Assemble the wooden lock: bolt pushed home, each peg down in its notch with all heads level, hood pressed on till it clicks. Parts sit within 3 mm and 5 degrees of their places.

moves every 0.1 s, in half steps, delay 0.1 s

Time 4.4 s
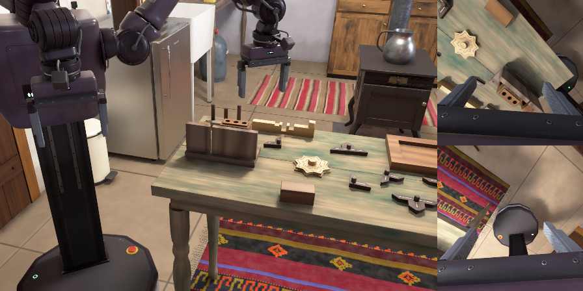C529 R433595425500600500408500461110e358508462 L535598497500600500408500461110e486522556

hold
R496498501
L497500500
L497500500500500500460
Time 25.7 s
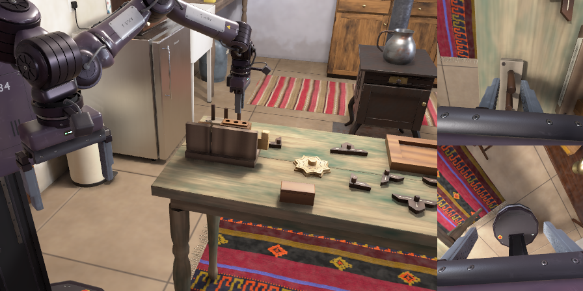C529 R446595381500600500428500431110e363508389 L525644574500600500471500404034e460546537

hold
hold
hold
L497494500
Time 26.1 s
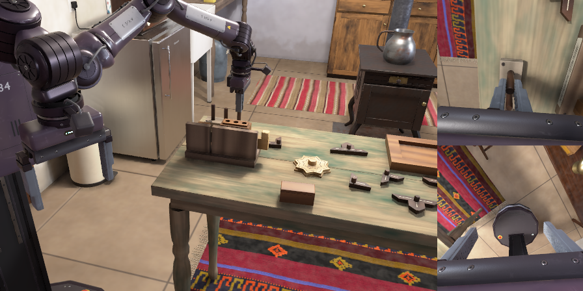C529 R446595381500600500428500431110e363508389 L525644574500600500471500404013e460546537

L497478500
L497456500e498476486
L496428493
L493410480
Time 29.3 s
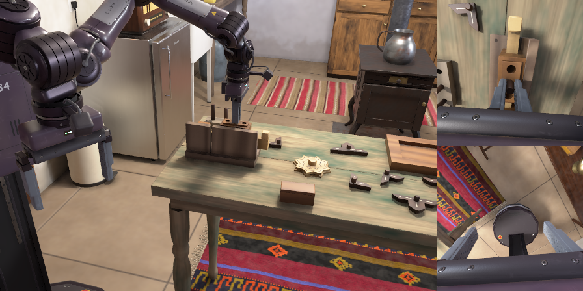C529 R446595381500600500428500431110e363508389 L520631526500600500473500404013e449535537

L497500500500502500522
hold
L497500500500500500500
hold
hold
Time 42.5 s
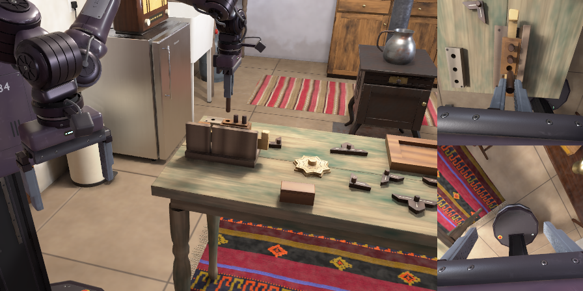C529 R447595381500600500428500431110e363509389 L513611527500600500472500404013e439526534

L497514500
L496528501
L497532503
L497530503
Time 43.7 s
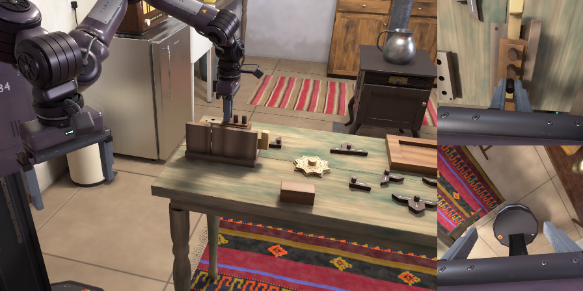C529 R447595381500600500428500431110e363509389 L513631528500600501472501404013e443534539

hold
hold
L497500500500500500522
hold
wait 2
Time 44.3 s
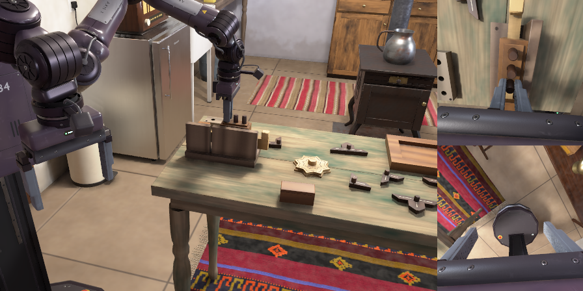C529 R446595381500600500428500431110e363509389 L513631528500600501472501404021e443534539

hold
hold
hold
hold
L497478500500500500534
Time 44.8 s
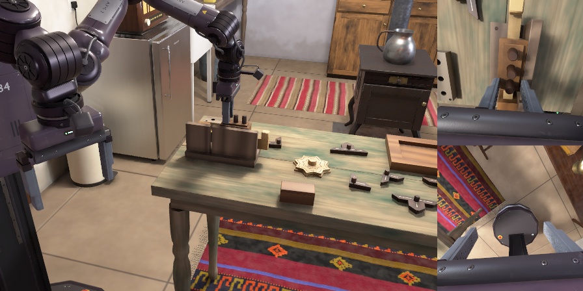C529 R446595381500600500428500431110e363509389 L513631528500600501472501404035e443534539

L497458500
L502442496
L508440485
L521460469500498500500e523486478
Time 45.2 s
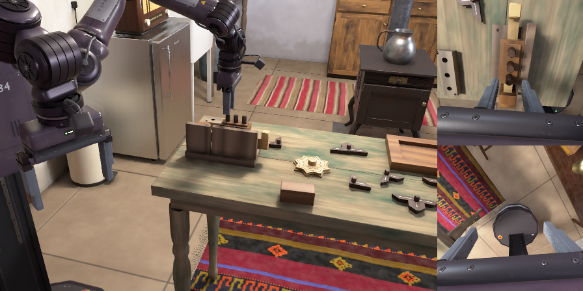C529 R446595381500600500428500431110e363508389 L514620526500600501472501404051e442530537

L533486453
L547512435498498501500
L555528426
L558534423500496500500
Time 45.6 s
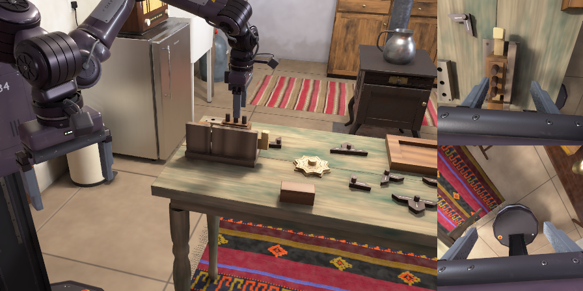C529 R447595381500600500428500431110e363508389 L525622513499600500474500403069e454533532

L558532423
L557530422500498497500e573528450
L557530422500496497500e567522440
L557530422e565522428
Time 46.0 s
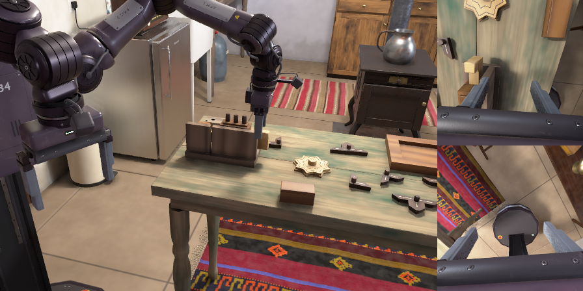C529 R447595381500600500428500431110e363508389 L539629496500600501477501403069e470539521

L557532422499498498500e560522422
L558532421499498498500e554522413
L558530423499498498500e548524406
L553528427499498498500e539528408
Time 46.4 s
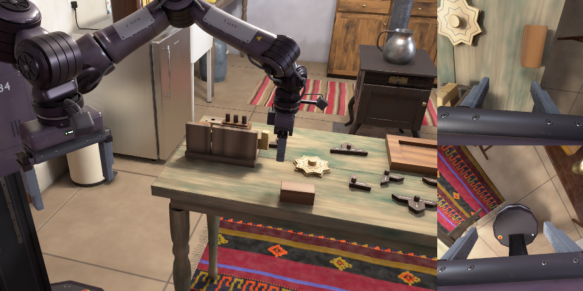C529 R447595381500600500428500431110e363508389 L552637479499600501479501402069e482543502

L544526435
L529528457
L513528478
L502514493497500497500
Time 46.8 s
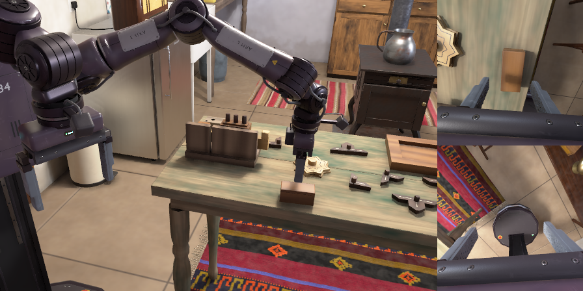C529 R447595381500600500428500431110e363508389 L559644469499600501480501402069e487549490

hold
hold
hold
hold
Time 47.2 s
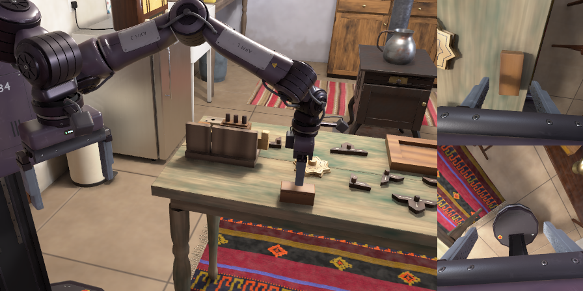C529 R446595381500600500428500431110e363508389 L559644469500600500480500402069e487550491

L497498500
L497508500
L497524500
L497542500
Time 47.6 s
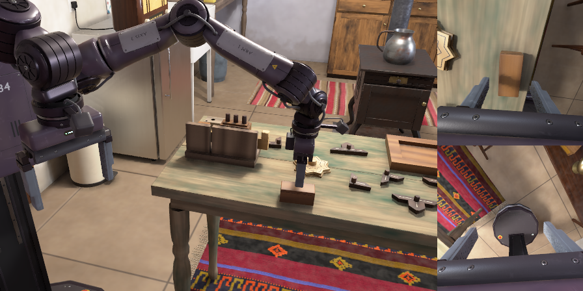C529 R446595381500600500428500431110e363508389 L559647469500600500480500402069e488551491

L497554500
L496556501500498500500
L497546500
L497530500
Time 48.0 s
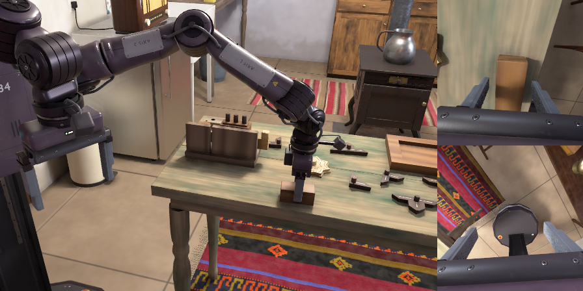C529 R447595381500600500428500431110e363508389 L560659469500600500480500402069e490557490

L496510501
hold
hold
hold
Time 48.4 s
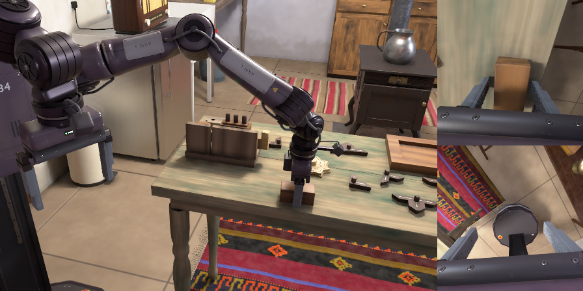C529 R446595381500600500428500431110e363508389 L559661469500600500480500402069e490558490

L497498500500500500460
L497498500500500500460
L497496500500500500460
hold
hold
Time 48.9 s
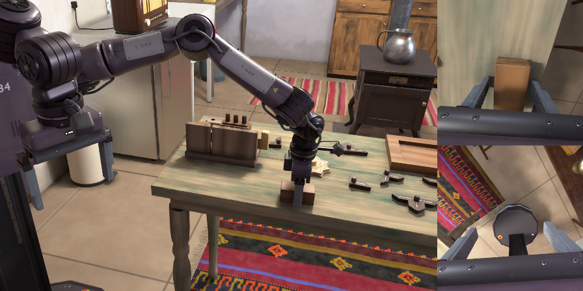C529 R447595381500600500428500431110e363508389 L560661469500600500481500402059e490558490

L496498501502500499460
L496498501502500499460
L497498500500500500490
L497488500500500500490
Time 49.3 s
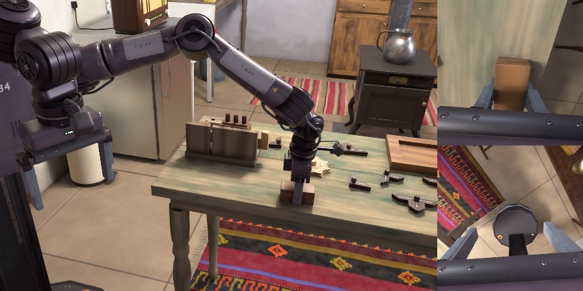C529 R446595381500600500428500431110e363508389 L559661469500600500481500402044e490558490

L496472501500500500490
L491450508
L481430521500502500500
L469426540
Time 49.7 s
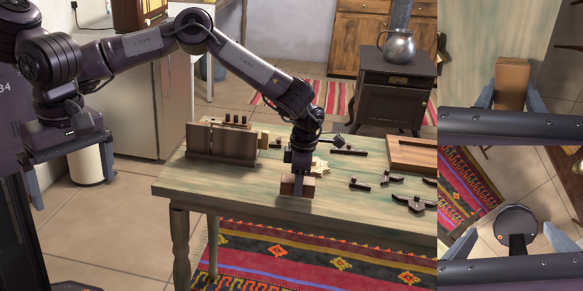C529 R447595381500600500428500431110e363508389 L558651471500600500480500402043e488552494

L459434559500502500500
L451446572500502500500
L446452576501502502500e461472574
L444454575501502502500e457476569
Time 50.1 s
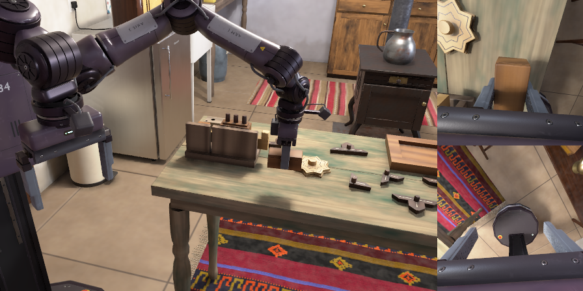C529 R447595381500600500428500431110e363508389 L548639485501600500478500402043e480545511

L444452575501504502500e453480567
L444452575e450484562
L445452577501502502500e447478551
L445454577501504502500e441462535
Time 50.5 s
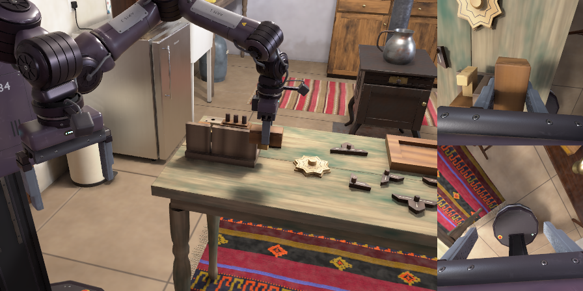C529 R446595381500600500428500431110e363508389 L537629501500600500476500403043e467540526

L445452577e435450522
L445450577502502499500e436456518
L448452574e439466518
L453464565501502502500
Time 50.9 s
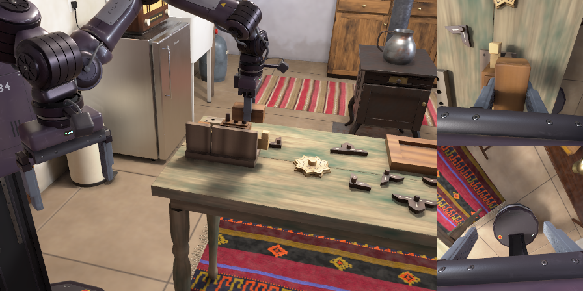C529 R446595381500600500428500431110e363508389 L525619517501600500474500403043e452531532

L464484550501502502500
L478506532e486510517
L487522519
L494522508
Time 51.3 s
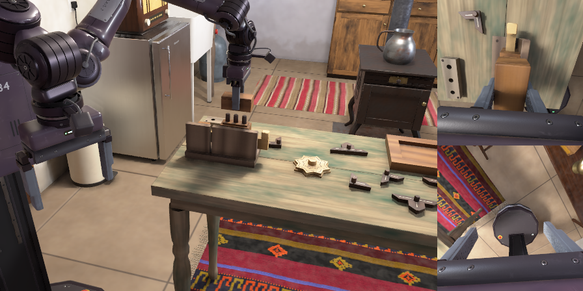C529 R447595381500600500428500431110e363508389 L520620526500600500473500404043e447531535

L496510501
hold
hold
hold
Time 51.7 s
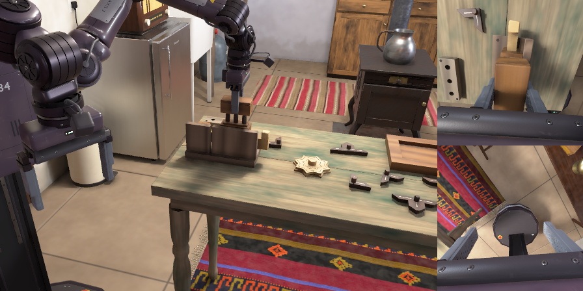C529 R446595381500600500428500431110e363508389 L520621526500600500473500404043e447532536

L498510501497500503500
L498524501495500504500
L500532503492500507500
L500530503491500508500
